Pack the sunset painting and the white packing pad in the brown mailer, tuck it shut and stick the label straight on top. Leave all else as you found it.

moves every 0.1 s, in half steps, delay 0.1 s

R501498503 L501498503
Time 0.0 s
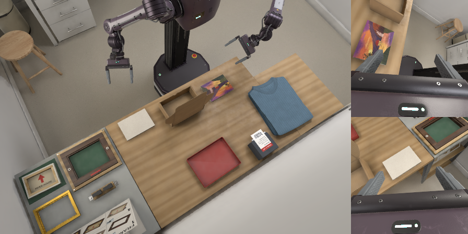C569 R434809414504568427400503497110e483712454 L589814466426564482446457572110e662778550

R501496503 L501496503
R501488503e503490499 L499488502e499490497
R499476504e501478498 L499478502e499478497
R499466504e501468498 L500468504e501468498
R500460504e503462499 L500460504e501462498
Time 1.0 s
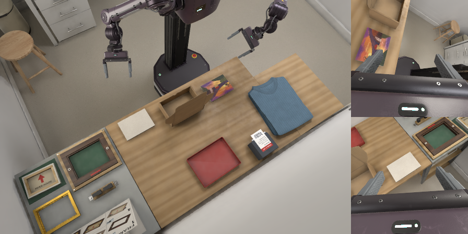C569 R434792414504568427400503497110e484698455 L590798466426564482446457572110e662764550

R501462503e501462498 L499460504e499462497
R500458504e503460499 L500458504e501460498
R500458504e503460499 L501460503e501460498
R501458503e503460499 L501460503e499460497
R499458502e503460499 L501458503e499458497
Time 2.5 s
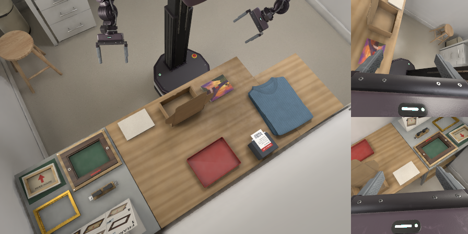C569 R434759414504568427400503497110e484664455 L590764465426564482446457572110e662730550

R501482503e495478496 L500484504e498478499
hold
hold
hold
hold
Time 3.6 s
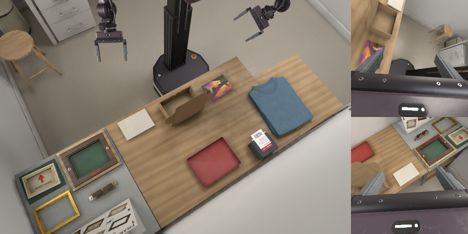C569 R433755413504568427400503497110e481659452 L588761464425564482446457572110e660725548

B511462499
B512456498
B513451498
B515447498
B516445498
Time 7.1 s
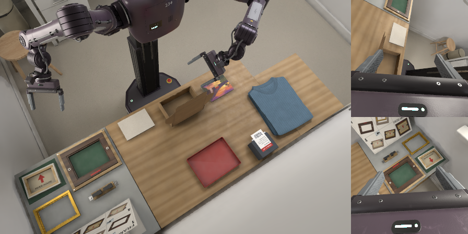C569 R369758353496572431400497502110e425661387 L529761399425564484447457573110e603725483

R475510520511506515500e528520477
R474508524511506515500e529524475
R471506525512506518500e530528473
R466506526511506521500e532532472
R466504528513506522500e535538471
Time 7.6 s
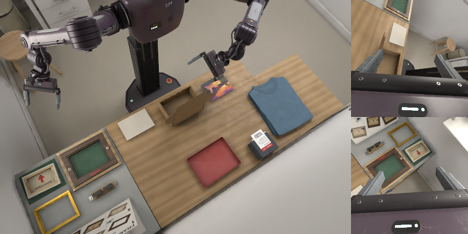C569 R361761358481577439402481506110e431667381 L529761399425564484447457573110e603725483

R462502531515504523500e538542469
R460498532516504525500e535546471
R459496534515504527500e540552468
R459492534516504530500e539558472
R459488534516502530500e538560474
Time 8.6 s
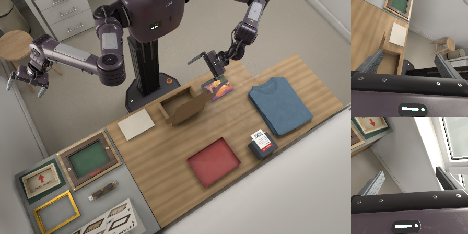C569 R339757374437569464427432496110e448698366 L529761399425564484447457573110e603725483

R470464523520494536500e531594497
R472460517522492537500e528600505
R478462513523488535500e522598509
R482464508523486535500e519600516
R486462503525486535500e520600525
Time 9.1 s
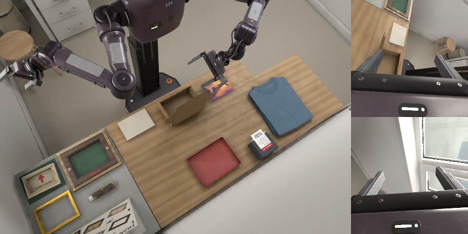C569 R331747378419551471455414475110e454723366 L529761399425564484447457573110e603725483

R492464499528484534500e513600533
R496466494526482532500e506602539
R498468493527480530500e500600543
R504474489530478529500e499598551
R507480488532478529500e496592561
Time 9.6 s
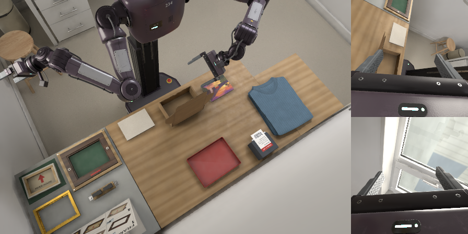C569 R329738376411531467490415448110e454751374 L529761399425564484447457573110e603725483

R510484487534478528500e491586567
R511484487537480527500e485580571
R511482489540480530500e479574576
R508476490544482536500e474568578
R506464490549484545500e469560580
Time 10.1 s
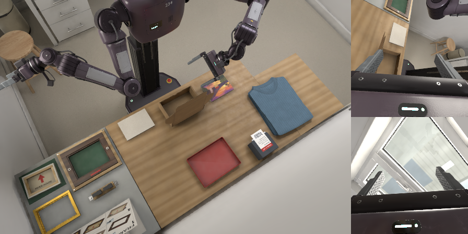C569 R332733372412519457524440423110e450774393 L529761400425564484447457573110e603725483

R508448484554486553500e464550582
R514434475557488563500e457542582
R524428464556486571500e455536583
R540428451557484575500e451528582
R558434439556482577500e447520580
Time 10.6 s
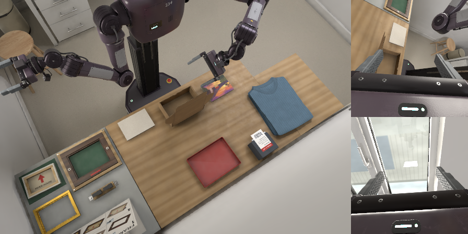C569 R336719365414495450550507414110e438788415 L529761400425564484447457573110e603725483

R573450427554478577500
R585472419553476574500
R594496418552472571500
R600520419551470567500
R602544426551468563500
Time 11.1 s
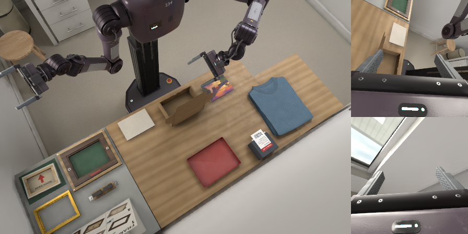C569 R354708347437474427535574443110e422790437 L529761400425564484447457573110e603725483

R601566434550466560500
R597582448549466556500
R592596463547466550500
R582606476546466548500
R575612490545468545500
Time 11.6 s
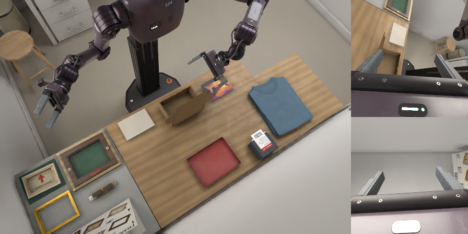C569 R385728327479493402487599496110e406785453 L529761400425564484447457573110e603725483

R566614506544468543500
R557612518541468537500
R547608529539470532500
R539604537536470529500
R531596542533472526500
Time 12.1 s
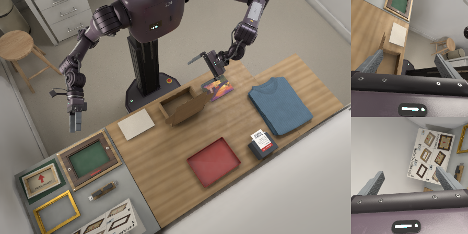C569 R401757328503527404450584522110e394775463 L529761400425564484447457573110e603725483

R525586546531476525500
R520578548528478522500
R515568549526478516500e480476507
R511558545522480515500
R508548542518484514500
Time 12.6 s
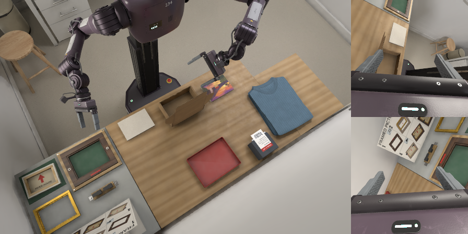C569 R409784342516558420425560528110e387766468 L529761400425564484447457573110e603725483

R505540538517488511500
R502532533514490508500
R501524526511492504500
R502514518507494503500
R501506509
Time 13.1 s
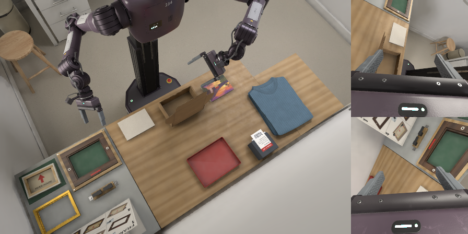C569 R410795351519571432416548527110e383761470 L529761400425564484447457573110e603725483

R500502504
hold
hold
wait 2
R499496504
hold
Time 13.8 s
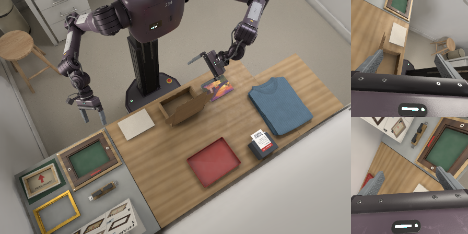C569 R410796352519572433416547527110e383761471 L529761400425564484447457573110e603725483

hold
R502502505e508510495 L502504505501496503500
R506506507501500498497e514518497 L508510507501490503497
R512510507501502496500e516516502 L515520512502480505500
R516514508502504494494 L519528516505472510494
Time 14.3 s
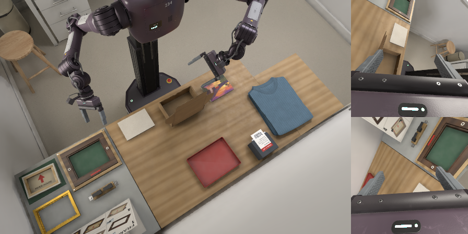C569 R411797352520572433416548527110e385763471 L530763400425563480444455570110e603726485

R517518511501504492500 L525532518504468512500
R516520513501504492491 L526534516504468512497
R517520511501504492500 L524534516506468513500
R518522509503504493500 L526536516506466513500
R518522509503504493500 L526536516504466512500
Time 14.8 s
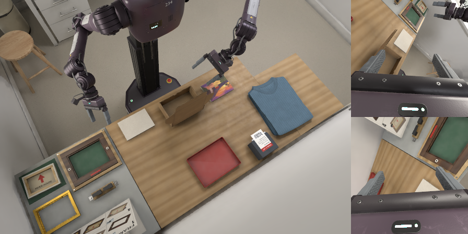C569 R416803355522572434421553531109e390765474 L537773404427556461432445547101e603730504

R518520509502504490494 L526534516504466512495
R518520509502504490500 L526534516506466513500
R516520508501504492497 L526536516506466513497
R517520511503504493500 L526536516504466512500
R517520511503506493500 L528536517505466510500
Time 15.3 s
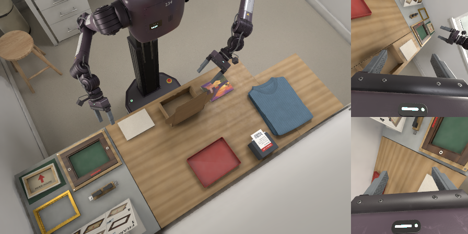C569 R421809357526571434427559535093e395767477 L545783408437550440428434521093e600727521

R516520508501504492500 L528536517505468510500
R516522508501504492495 L528538517506468513495
R516522508503504493500 L528536517506466513500
R518520509503504493497 L528536517504466512497
R515520510501504492500 L528536517504466512500
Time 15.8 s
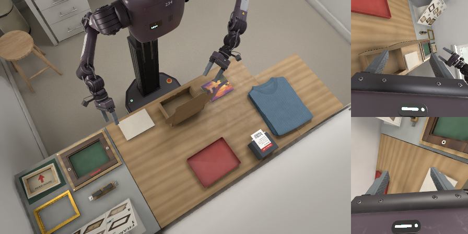C569 R426815359528571435433563540085e401769480 L553793413453547425434425494085e597722529

R515522510502504490500 L528538517505466510497
R516520508501504492500 L529538520505466510500
R518520509501504492495 L529538520506466513500
R516520508503506493500 L528536517506468513500
R518520509503504493497 L527536519505468510495
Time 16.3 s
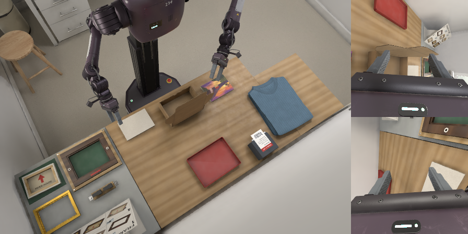C569 R432821362531569435441568544080e406770482 L562804418474547416449419471082e596722532

R516520508501504492500e523506507 L529538520505466510500
R515522510502504490497e525506508 L528538522506466511497
R515522510504504491500 L528538522506466513500
R516520508503504493500 L528538522504466512500
R516520508501504492500 L529536520505466510500
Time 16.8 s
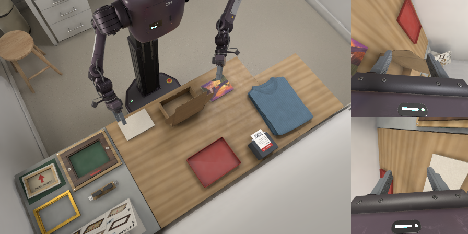C569 R437827364534568435448571548074e412771484 L570815423496550413471416453074e596726531

R516520508501504492495 L526538521506466511495
R516520508501504492500 L528538522506466511500
R515522510503504493497 L528538522506466511497
R515522510504504491500 L526538523506466513500
R516520508502504490500e506500502 L527538523505466510497
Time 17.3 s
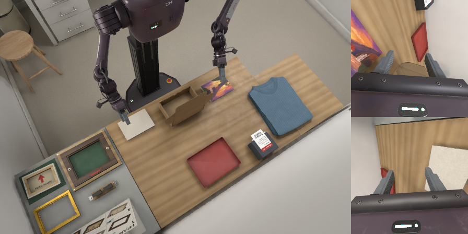C569 R442833366537567435455574551066e417772485 L579826429518555419498417444066e595733530

R516520508501506492500e501498503 L527538523505468510500
R514520508503504493495e495496502 L527538523506468511500
R513520510503504493500e497498501 L526536523506468511500
R514518508501504492500 L522532521505470510497e498520489
R510514506e502500501 L517524517503478508500e500514489
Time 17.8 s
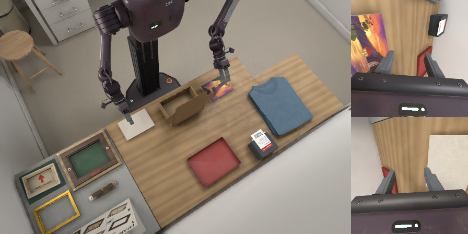C569 R447839368539565435464576554061e417772486 L586837436535562430526422443060e594740528

R505508504501502498500e492498499 L509514510502486505500
hold
R497500501501500498500 L499500502
L497498501
hold
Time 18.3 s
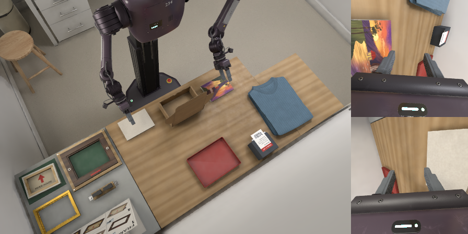C569 R448840369540565435466576555061e416771486 L589840437539564434533423445060e594742527

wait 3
R496500499 L495498502
hold
R497500501
hold
hold
R507510492 L501506487
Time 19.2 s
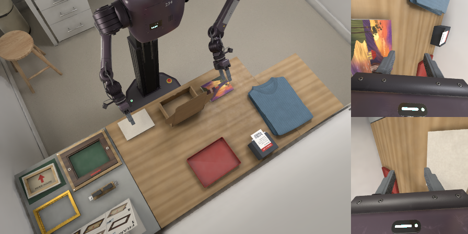C569 R448840368540565435466576555061e416772485 L588840438539564434533423445060e594742527

R518522481 L505518472
R533536465 L509536450
R546552453 L512552430
R553560446 L514558420
R552560449 L512558425
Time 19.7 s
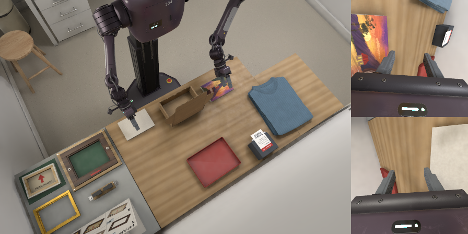C569 R456848361540565435466576555061e419778478 L591848427539564434533423445060e592751520

R534554468498502499500e529526458 L505554453
R512544492e519514477 L495544485
R494526515e505502498 L481526521
R485510528500500500500 L472510545
R479504533 L469502552
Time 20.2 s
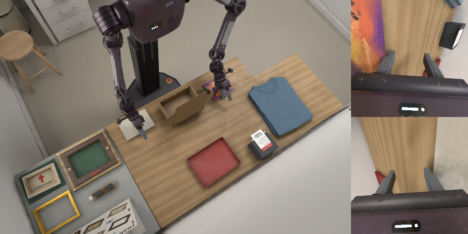C569 R464862355540564434467577555061e424784468 L591862417539564434533423445060e587762512

R480502531 L468502554e500494517
R480502531 L466502555
R481502531 L466502553
R481502533 L466502555
R479502533 L468502556
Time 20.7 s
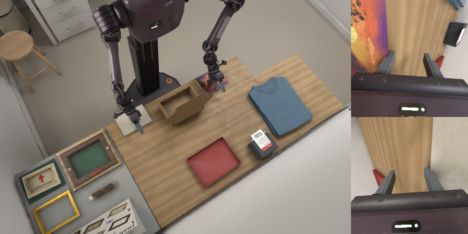C569 R458862363540564434467577555060e422781474 L583862432539564434533423445060e587761517

R481502527 L472502545
R486500518 L481498531
R492484510e487490512 L490484515
R495468507e475484514 L495468509
R482466523498500499500e473472526 L485464527499498497500
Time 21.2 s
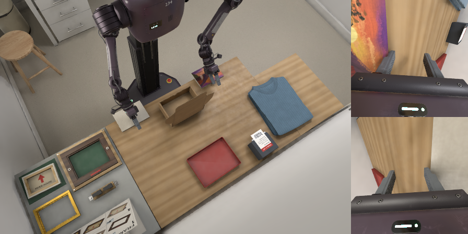C569 R455861369540564434467577555061e419777479 L576861442539564434533424445060e586760522

R462474548496500499496e479462539 L473472554497498497497
R446486567495500496500e480454546 L461486579494500498500
R437496579493500495495e478450545 L456496592491500495500
R435502584493500495500e479450539 L452500595491500495500
R434506582493500495500e481454533 L453504593493500495500e462518537
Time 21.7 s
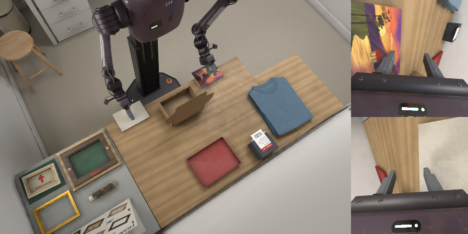C569 R444855383541561432468579552056e412766489 L569855458541561432532421448060e584758528

R440512573491500495500e483466521 L458512587493500495497e450520547
R448522563491500495495e484480509 L462522575491500495494e438522549
R462542543491498495500e484508487 L475540553491500495500e431532535
R475560520491500495500 L488558530491500495500e427538521
R487554506493500495500 L496552511493500495500e437534512
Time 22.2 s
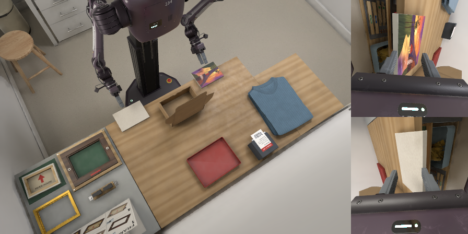C569 R429861402544554428472584546051e408760493 L558861480543554428528416454051e569764539

R496536500496500499500 L498536506e457522507
R498518499 L501518503e480510503
L502506501500500500500
hold
hold
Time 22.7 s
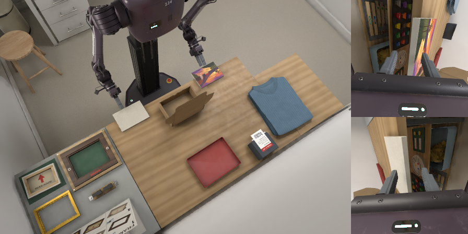C569 R427869403545550426474587543051e407765488 L558869482545550426526413457051e559770541

hold
hold
R501502496 L501500498
L501500496
hold
L501500498
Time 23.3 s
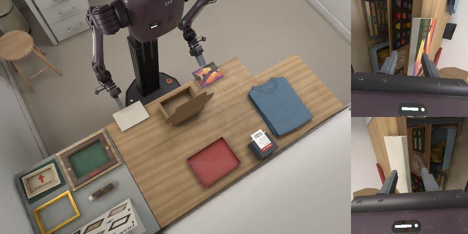C569 R427870403544550426474587543051e407765488 L558869482545550426526413457051e559770540

hold
hold
R508500495 L500500489
R521500491 L500500477
R538500485501498498500 L502500462
R547502479 L505502453
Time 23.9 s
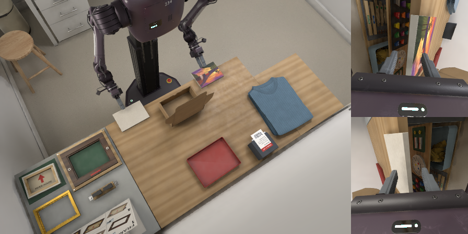C569 R430870402545550426474587543051e408766488 L558869478545550426526413457051e559770540

R541502473 L512502453
R529498470 L513498460
R515484482 L509484478
R507470494 L504472491
R501460496 L501462496
